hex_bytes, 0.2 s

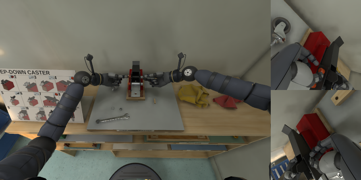R 58 427 455, -100 1 1, 1 86 50, 3, tips 15 38 124, 24 56 125, 6 55 125, -10 40 66, -21 39 59. L -55 429 457, 99 8 7, 11 -70 -70, 10, tips 15 -29 124, 15 -64 125, 6 -44 74, -10 -41 66, -22 -39 59. Base. Head 0 50. Camera 606, 0 77 64, 100 0 0

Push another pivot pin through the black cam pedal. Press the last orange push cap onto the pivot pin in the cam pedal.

800800800800800800F7F80080080080080080080080080080080080080080080080A80F84C800800800E6C800800800800800800800800800800800800800800800800800800800800
